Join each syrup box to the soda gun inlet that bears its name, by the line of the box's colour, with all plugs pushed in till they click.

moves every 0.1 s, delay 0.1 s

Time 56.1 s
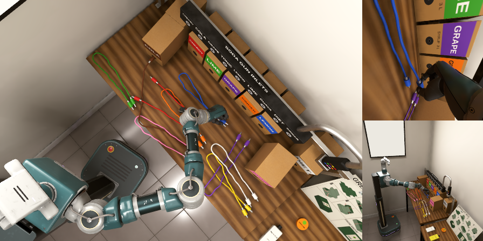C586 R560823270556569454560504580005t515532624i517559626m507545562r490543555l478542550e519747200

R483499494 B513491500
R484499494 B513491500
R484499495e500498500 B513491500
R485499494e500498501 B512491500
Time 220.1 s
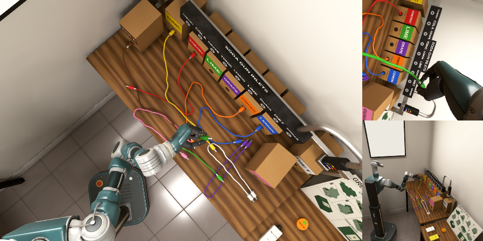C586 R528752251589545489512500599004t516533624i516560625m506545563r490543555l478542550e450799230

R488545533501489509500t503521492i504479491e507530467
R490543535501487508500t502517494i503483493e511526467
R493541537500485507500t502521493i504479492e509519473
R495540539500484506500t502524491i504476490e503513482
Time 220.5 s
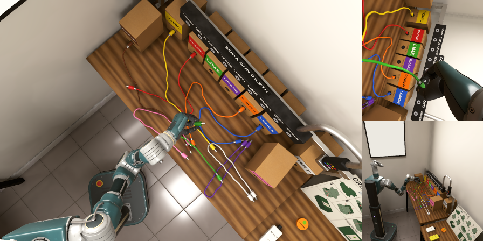C586 R525769264584554501498500600004t517533624i516560625m506545563r490543555l478542550e452808220

R496539541500482506500t502528488i504473487e500507490
R497538542500481506500t503530486i504469484e501504495
R498536542499481505500t505533484i507467482e505501497
R499536542499481504500t505533484e509499500
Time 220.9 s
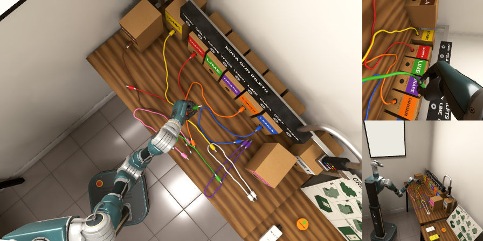C586 R524787284575562522471500596003t516534624i516560625m506545563r490543555l478542550e453812214

R500536542499481504500e512496502
R501536542499482505500
R503535543499483504500
R507533543499484503500
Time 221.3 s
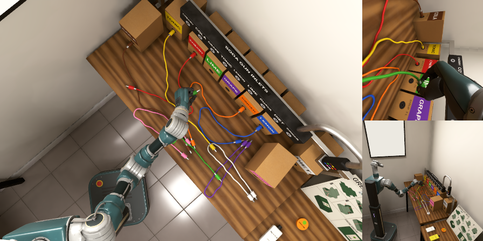C586 R524801300565567536451500587003t516534624i516560625m506545563r490543555l478542550e457811215

R515530542499487502500
R522524538499491501500e526473519
R522516528500495500500e521475518
R517508517
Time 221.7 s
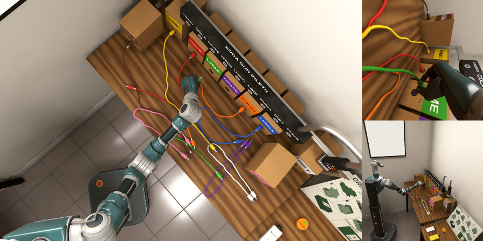C586 R531815317556570544438500578003t516534624i516560625m506545563r490543555l478542550e468801222

R509502507
R503498502
R500497500t503525490i505473488
Rt501517494i503481492m500501499r500501499
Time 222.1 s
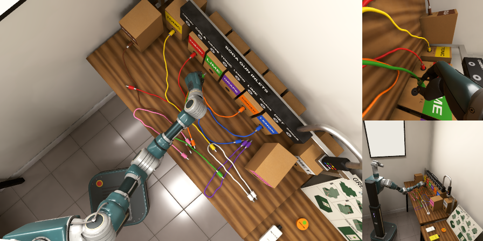C586 R534816320556570545437500578003t516534624i516560625m506545563r490543555l478542550e470799223

Rt501514495i503484494
hold
Rr500500501
hold
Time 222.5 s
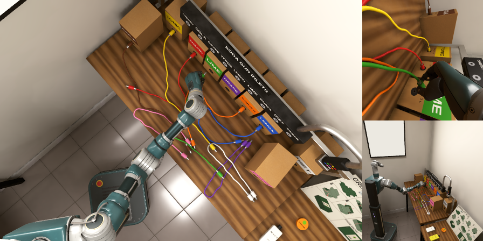C586 R534816320556569545437500578005t516533624i516560625m506546562r490544555l478542550e470799223

R499499499
hold
hold
R501502500499500502500
R505507501497500504500
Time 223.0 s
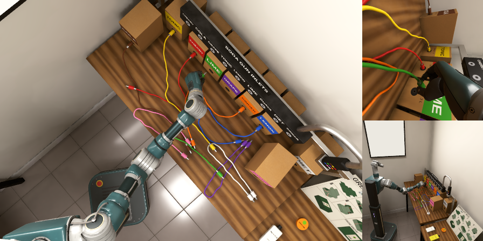C586 R534816320556569545437500578005t516533624i517560625m506546562r490544556l478542550e470799223

R509511502495501506500
R511513503494501508500
R511513505494501507500t502515495m500499501
R510511506495500506500t502517494i502482493
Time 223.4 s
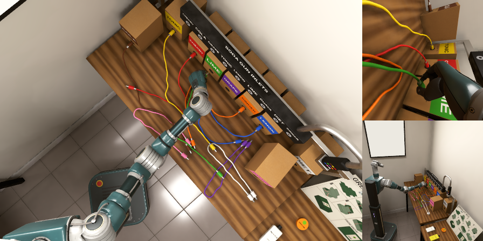C586 R538821321550577539438500579005t516533624i517560625m506546562r490544556l478542550e475793226

R508508506497500504500t503521493i503479491
R507503506t503524491i504476489
R504499504t503522492i504478491
R504496502t502515495i502484494r500500499
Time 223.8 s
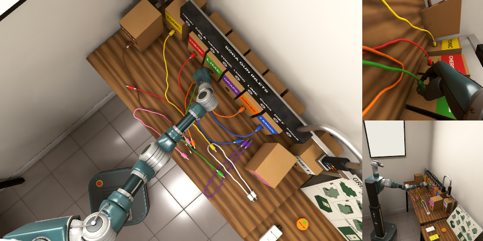C586 R541825324546581536438500579004t516533624i516560625m506545563r490544556l478542550e481783229

R503496500t502517494i501483493
R503498501
R504498501t502521492i503479491
R504498501t502524491i504476490
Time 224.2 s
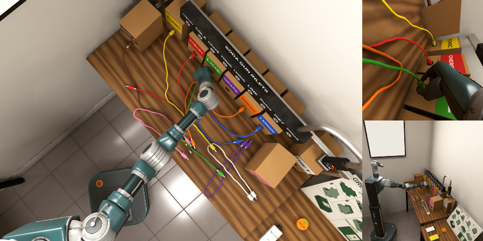C586 R543824326546581536438500578004t516533624i516560625m506545563r490544555l478542550e483778230

R502498500t503528488i505473487
R502497499t503531486i506470485
R501497498t503534484i504467482
hold
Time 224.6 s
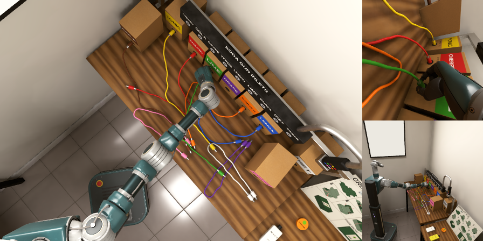C586 R543825326546581536438500578003t517534624i517559625m506545563r490544555l478542550e484777231

hold
hold
hold
Rt502523491i504478490
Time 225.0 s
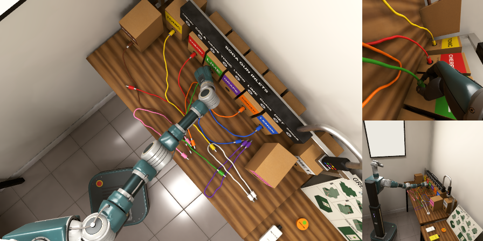C586 R543825326545581536438500578003t517534624i516559625m506545563r490544555l478542550e484777231

R500497497t500506498i501494498
R500497496t500499500i500501500
R498497496t500498500i500501500
R493498493t500498500i500501500
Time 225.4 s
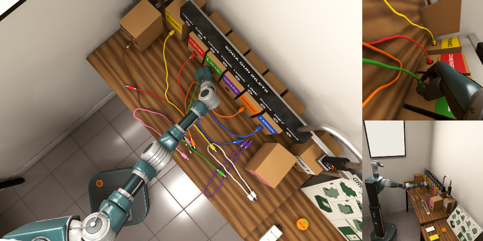C586 R543824326546581536438500579007t517532624i516563626m506545563r490544555l478542550e483778230

R488498491t500497500i500501500
R489500491t500496500i500502499
R494499495
Ri500502500m500499504r500498504l500499503
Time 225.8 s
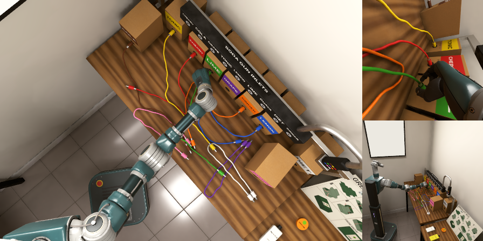C586 R540824323546581536438500579011t517529624i516564625m506545563r490544555l478542550e480785229

Rt499499500r500499503
Rm500499507r500498507l501498506
R498498498m500500504r500499504l500499503
Ri499500500r500500504
